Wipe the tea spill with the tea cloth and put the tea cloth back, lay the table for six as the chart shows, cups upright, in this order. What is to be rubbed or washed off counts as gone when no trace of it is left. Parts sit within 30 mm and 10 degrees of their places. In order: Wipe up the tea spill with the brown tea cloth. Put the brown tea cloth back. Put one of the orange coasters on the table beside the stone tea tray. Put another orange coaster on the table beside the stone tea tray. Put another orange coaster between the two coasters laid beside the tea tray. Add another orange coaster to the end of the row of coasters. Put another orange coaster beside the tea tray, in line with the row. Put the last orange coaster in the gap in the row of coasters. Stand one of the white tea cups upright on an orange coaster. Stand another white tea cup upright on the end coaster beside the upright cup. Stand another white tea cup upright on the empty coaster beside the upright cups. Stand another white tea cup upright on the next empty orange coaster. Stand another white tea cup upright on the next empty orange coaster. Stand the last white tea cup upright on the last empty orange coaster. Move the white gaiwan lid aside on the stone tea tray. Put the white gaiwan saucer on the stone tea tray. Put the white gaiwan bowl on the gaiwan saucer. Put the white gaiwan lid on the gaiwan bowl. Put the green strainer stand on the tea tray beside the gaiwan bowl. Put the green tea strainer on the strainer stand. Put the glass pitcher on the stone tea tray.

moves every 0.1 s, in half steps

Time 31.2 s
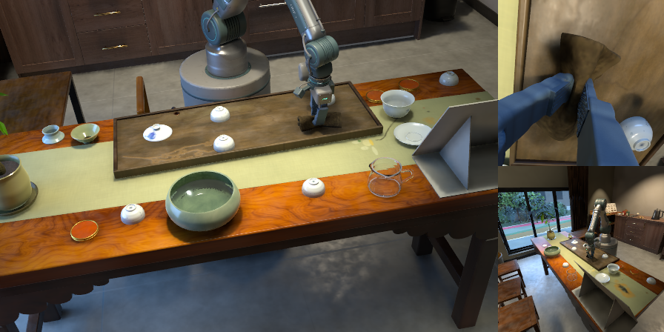C537 R538737615498599512483488598012e499608663

R572498517
R570498519
R563496522
R555496520500500500500
R538500513
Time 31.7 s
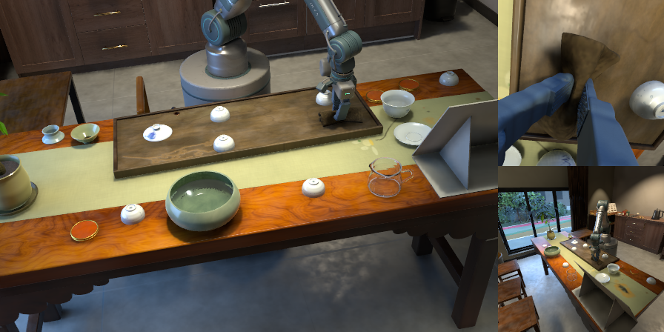C537 R554736620498599512483488598012e507611664

R521502508
R506502503
hold
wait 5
R498500500500500500513
R496500499500500500528
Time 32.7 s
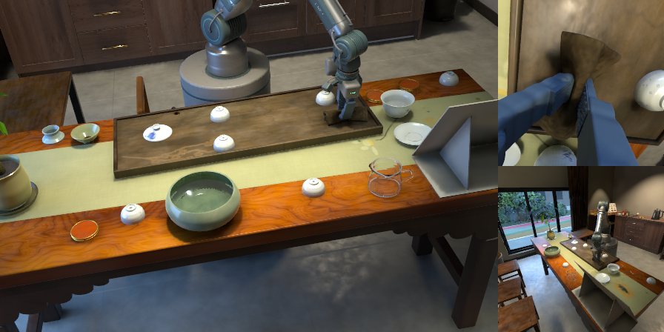C537 R557737621498599512483487598012e509612665

R498500502
R498500502498500500540
R498500502498500500528
R496502501500500500513
hold
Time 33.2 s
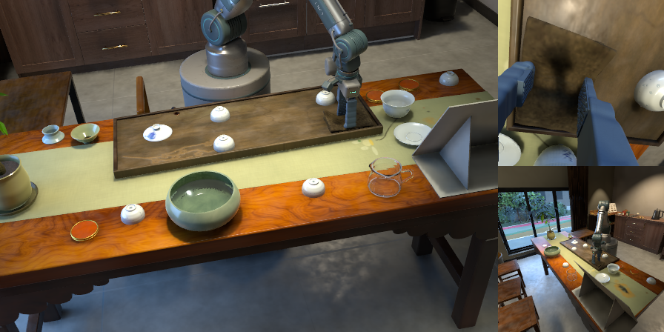C537 R557737621498599511483488598061e509611665

R498500500
R498494502
R498488502
R494472501
R488456498
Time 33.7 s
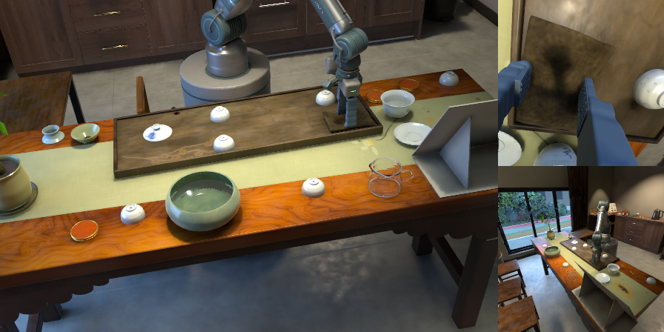C537 R557735621498599512483488598062e508611666

R474440495
R459430492
R443418490
R435412488
R431410489
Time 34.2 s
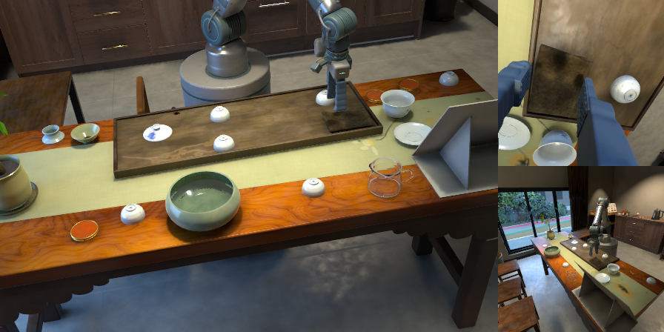C537 R547717619498599512483488598062e496602672

R433414490
R435416490
R439422489
R454440494
R472464497
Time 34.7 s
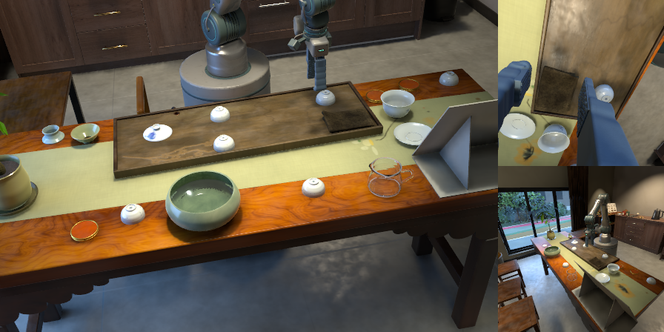C537 R532698616498599512483488598062e484596680

R488484500
hold
R498496502500500500500
hold
hold
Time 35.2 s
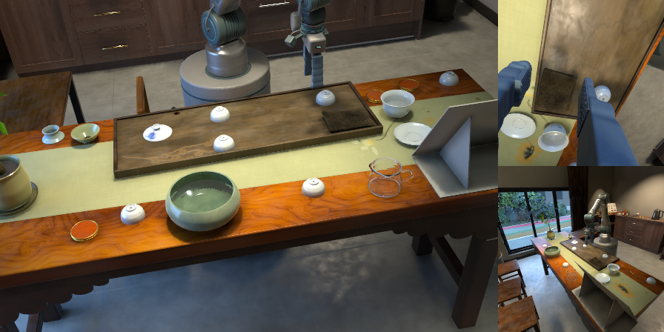C537 R530696616498599512483488598062e483596681

R509502508500494500522
R521508516500486500500
R545518531500472500500
R564524543500458500500
R580532554500446500500
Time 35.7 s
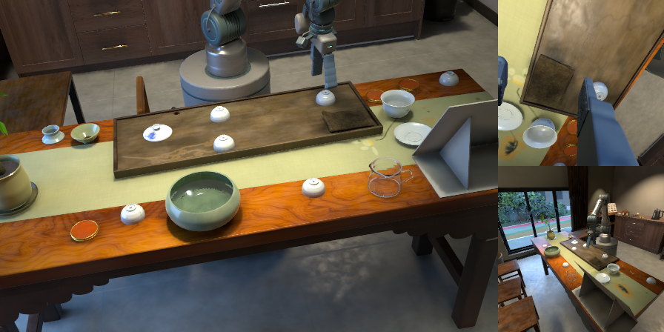C537 R538699621496599511465488593084e487596681

R588534561501442498500
R591536563501440498500
R592536561501442498500
R589536558501442498500
R588534558500442497500
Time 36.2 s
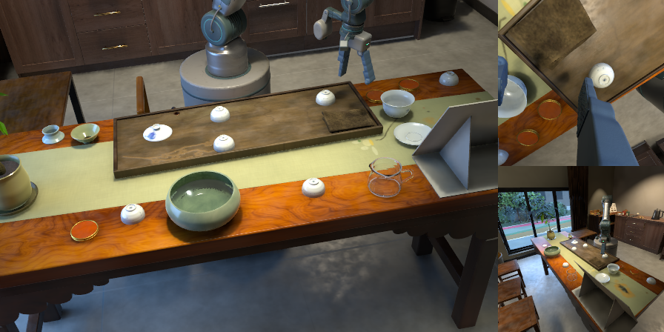C537 R561709636490599508424487564084e501601682

R588534559500442497500
R589534561501442497500
R588536559501442497500
R587534560501442497500
R588534558501442498500
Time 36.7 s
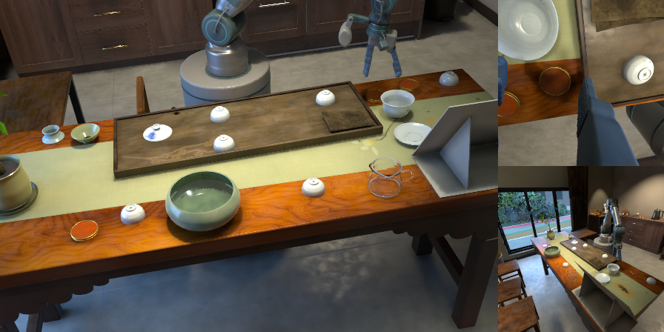C537 R582717649488599503404488523084e517608685

R590534557502442498500
R591536559500440498500
R591536560500440498500
R585534556500444498500
R573528547500452498500
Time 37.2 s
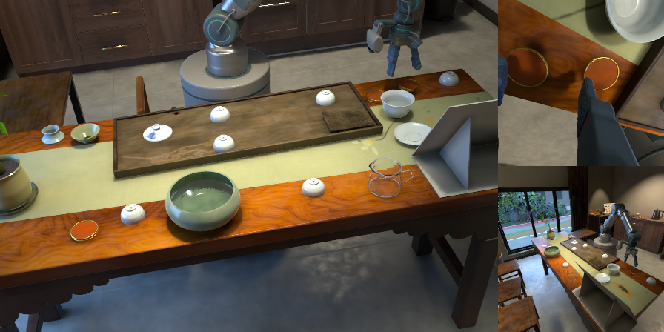C537 R607727665488599496406487468084e534620690

R551520535501466498500
R531510523502480496500
R513502509502490496500
R504498502
hold
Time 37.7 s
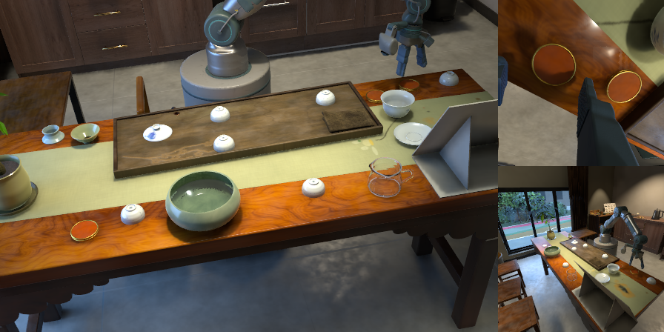C537 R615730670490599495414489451084e539625693

hold
R498508499
R498522499
R499544497
R501558498
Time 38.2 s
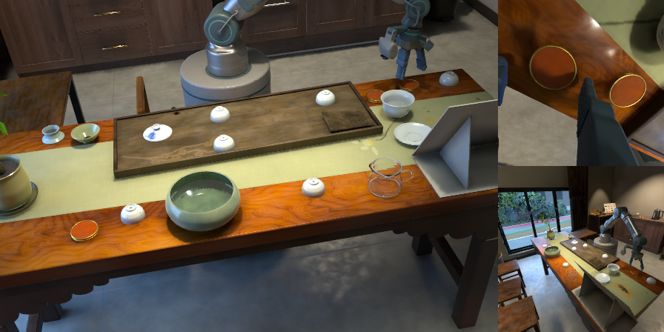C537 R616735670490599495413489451084e541627692

R501556498
R502542501
R502522501498500499500
R501512503
hold
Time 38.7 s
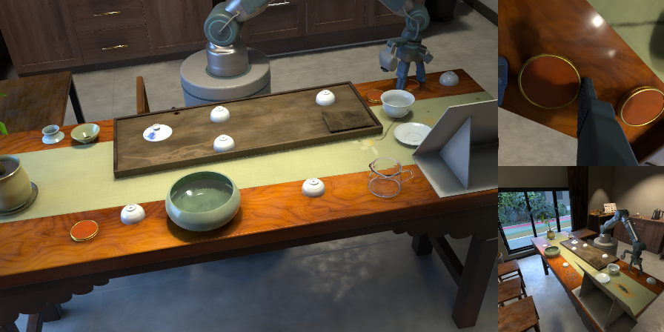C537 R617745670490599495413488451084e545632692

hold
hold
R498496499500500500481
hold
hold
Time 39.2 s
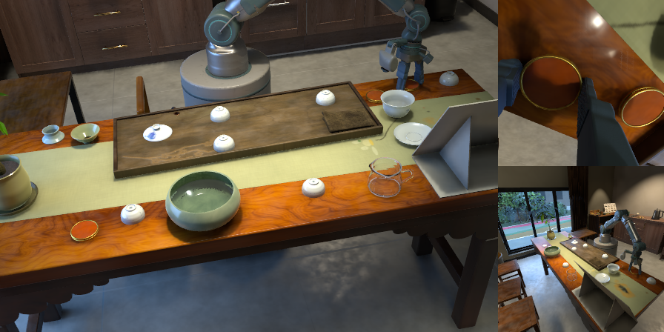C537 R617745670490599495413488451071e545632692

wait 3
R499494502
R499490502
R499480502
R497466501
R497460501
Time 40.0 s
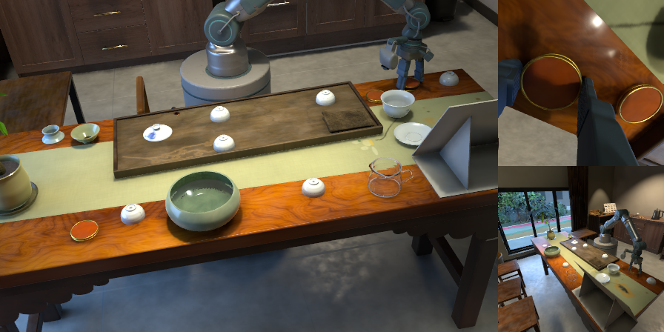C537 R617742670490599494413488451071e544630692

R497466501
R497480501
hold
R497494501
hold
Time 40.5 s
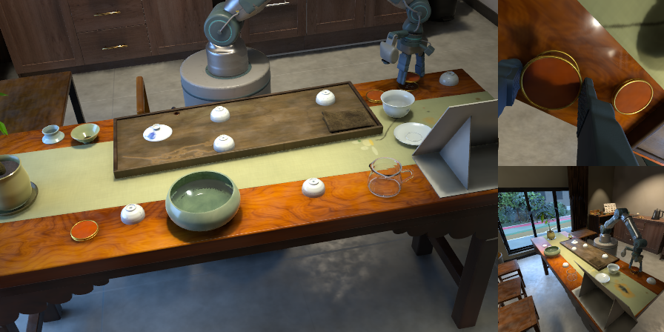C537 R617738670490599495413488451071e542629692

hold
R497484501
R498466499
R498436499
R494416494500502500500
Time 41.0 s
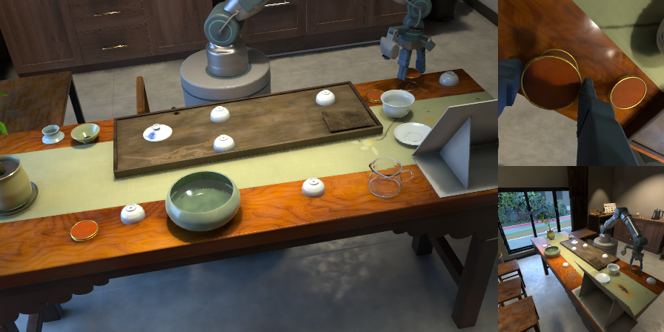C537 R617732670490599494413488451071e540626693

R480414479500506500500
R463430461500510500500
R443458437500516500500
R432478422500518500500
R423492411500520500500
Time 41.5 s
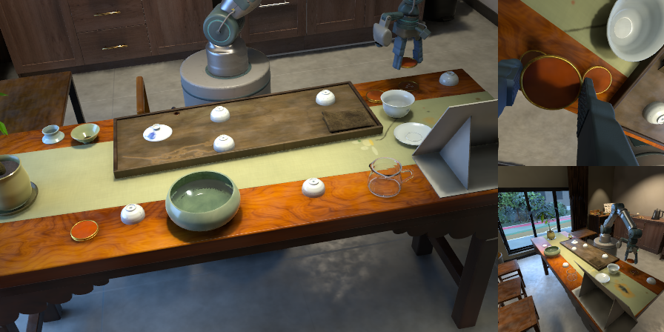C537 R607718658490599496409489460071e531617688

R419496407499522502500
R415496405499524502500
R417496405499522502500
R416496405500522500500
R418498406498522499500
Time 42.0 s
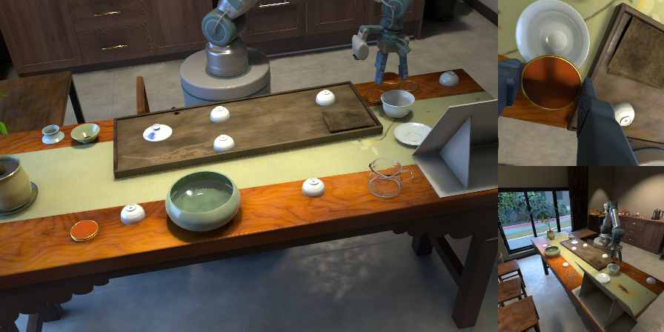C537 R587718634489599499403489478071e520613678

R417496405498522500500
R417496408498522502500
R416496407500522502500
R417498407500522502500
R416498404498522500500
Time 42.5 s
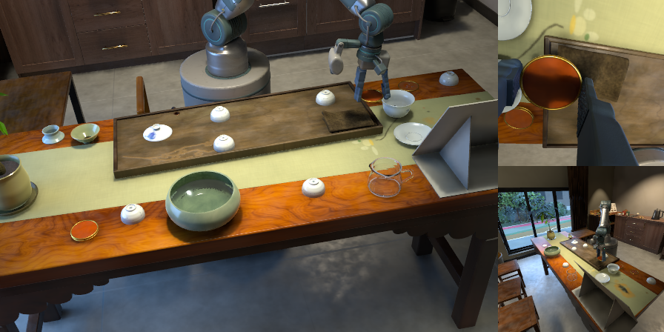C537 R566718611489599501401489498071e511612667

R418498406498522500500
R421500411498522500500
R428508418500520502500
R440528433498516502500
R456552451498512500500
